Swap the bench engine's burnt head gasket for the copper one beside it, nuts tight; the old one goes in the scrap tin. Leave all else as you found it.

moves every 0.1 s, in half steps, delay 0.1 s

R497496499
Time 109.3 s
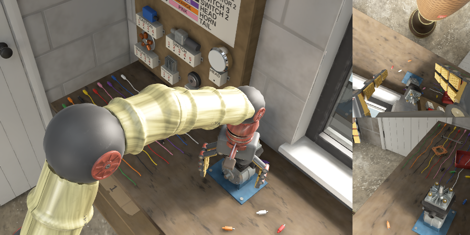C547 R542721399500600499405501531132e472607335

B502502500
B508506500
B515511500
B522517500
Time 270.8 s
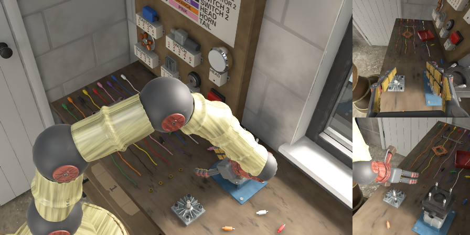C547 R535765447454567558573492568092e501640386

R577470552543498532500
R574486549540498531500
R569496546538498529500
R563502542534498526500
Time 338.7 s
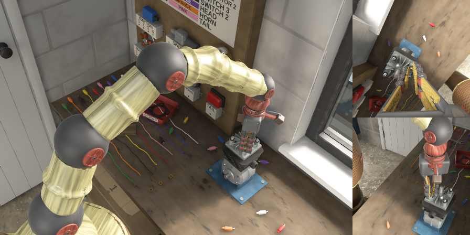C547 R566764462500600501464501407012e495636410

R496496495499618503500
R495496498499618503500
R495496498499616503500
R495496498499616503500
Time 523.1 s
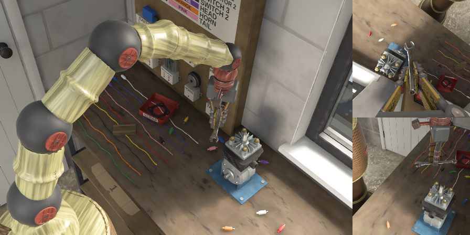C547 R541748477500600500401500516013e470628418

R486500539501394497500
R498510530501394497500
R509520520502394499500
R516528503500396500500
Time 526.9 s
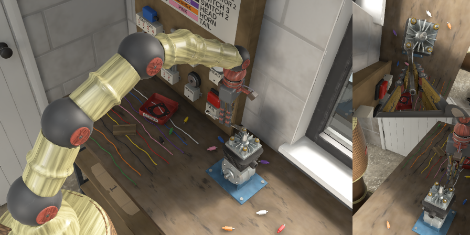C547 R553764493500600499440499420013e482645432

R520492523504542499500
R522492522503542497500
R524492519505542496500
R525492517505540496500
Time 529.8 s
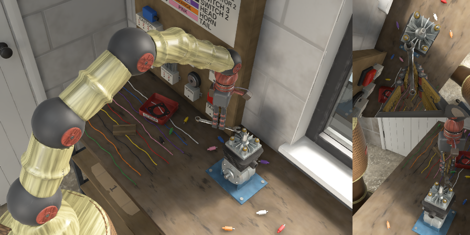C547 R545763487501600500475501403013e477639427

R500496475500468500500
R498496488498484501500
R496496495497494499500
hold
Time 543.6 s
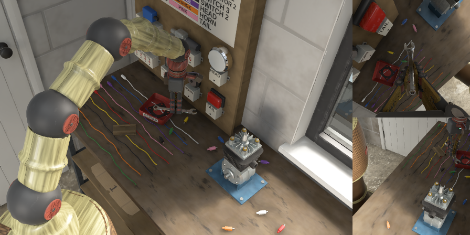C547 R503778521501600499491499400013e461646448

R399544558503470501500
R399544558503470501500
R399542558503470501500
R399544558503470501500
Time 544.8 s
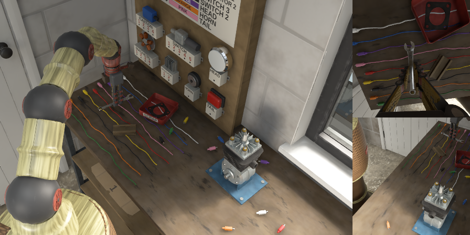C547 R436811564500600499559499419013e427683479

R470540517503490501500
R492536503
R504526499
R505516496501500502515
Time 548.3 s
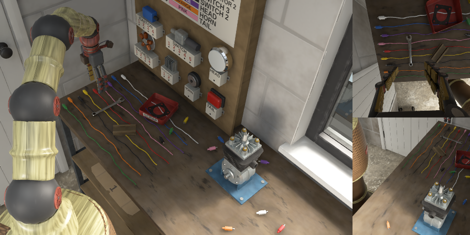C547 R422783561501600500564500423080e420659470

hold
R501496497
hold
hold
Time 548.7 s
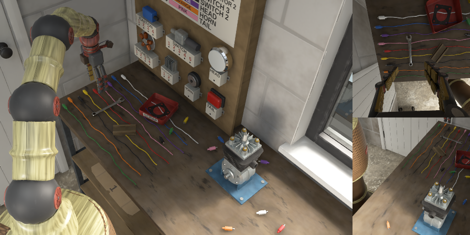C547 R422783561500600500564500423080e420659470

hold
hold
hold
hold
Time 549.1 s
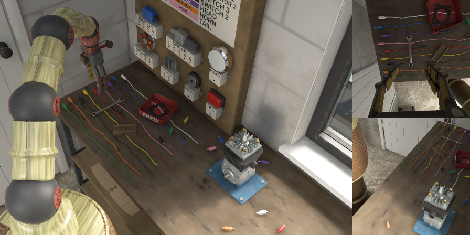C547 R422783561500600500564500423080e420659470

done
